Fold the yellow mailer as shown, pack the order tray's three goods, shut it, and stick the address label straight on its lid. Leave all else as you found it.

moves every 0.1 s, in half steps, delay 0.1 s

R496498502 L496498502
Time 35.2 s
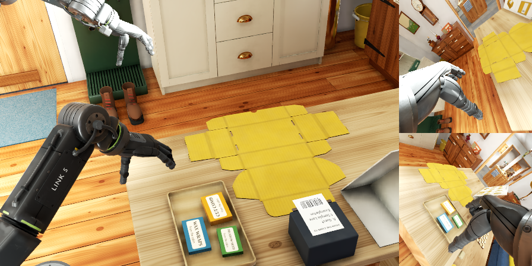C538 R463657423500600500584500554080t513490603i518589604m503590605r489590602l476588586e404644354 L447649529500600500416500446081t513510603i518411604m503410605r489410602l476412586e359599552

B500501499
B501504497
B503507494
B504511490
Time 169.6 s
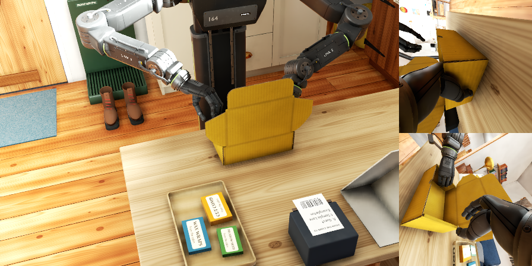C538 R496689513521589461593469479027t512519604i518559605m504559605r490559602l477561591e407648580 L551718523522575438596496528004t513469605i517453603m504453605r489453602l477453592e619669604

R487456484526532474500
R487456484526532474500
R488458481526532474500
R490458481525532476500
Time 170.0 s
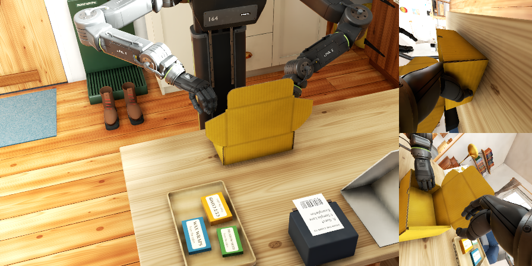C538 R493681510528591470581461457027t512519604i518559605m504559605r490559602l477561591e406647581 L551718523522575438596496528004t513469605i517453603m504453605r489453602l477453592e619669604

R495456478525532476500
R498456475526534478500
R506458469528534479500
R513456464528534479500e522482475
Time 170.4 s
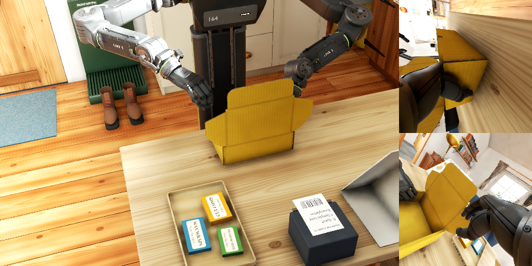C538 R493675507534591477568459439027t512519604i518559605m504559605r490559602l477561591e406646581 L551718523522575438596496528004t513469605i517453603m504453605r489453602l477453592e619669604

R519456459529534481500e532478467
R525456457530534483500
R526456454528534484500
R525460457526532485500
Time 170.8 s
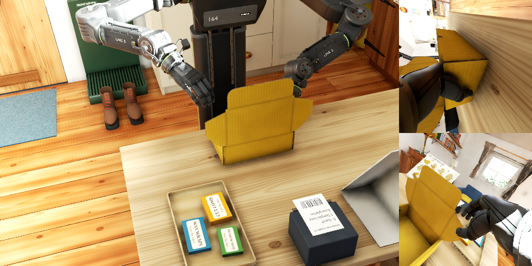C538 R496667500541590486547466418027t512519604i518559605m504559605r490559602l477561591e413642574 L551718523522575438596496528004t513469605i517453603m504453605r489453602l477453592e619669604

R517470469519524490500
hold
hold
hold
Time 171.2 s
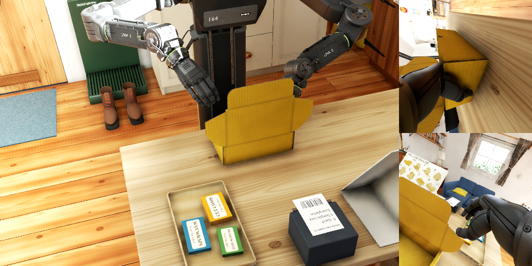C538 R499662495545589490534473410027t512519604i518559605m504559605r490559602l477561591e416640571 L551718523522575438596496528003t513469605i517453603m504453605r489453602l477453592e619669604

hold
R528500503t501502500i500498500m499498500r500498500l500497500
R551500508t501504500i500496500m499496500r500496500l500495500
R573500512500498500500r500496500l500495500
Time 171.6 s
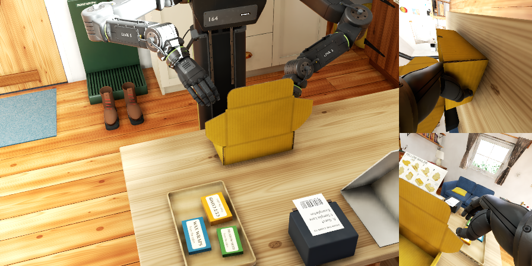C538 R501662496545589490534473410025t512520604i518558605m503558605r490558602l477559591e418640570 L551718523522575438596496528004t513469605i517454603m504453605r489453602l477453592e619669604

R577500513t500503500i500496500m500496500r500496500l500495500
R577502513500498500500t500503500i500496500m500496500r500496500l500496500
R573502512i500496500m500496500r500496500l500496500e542496476
R551500508t500503500i500496500m500496500r500496500l500496500e532496482
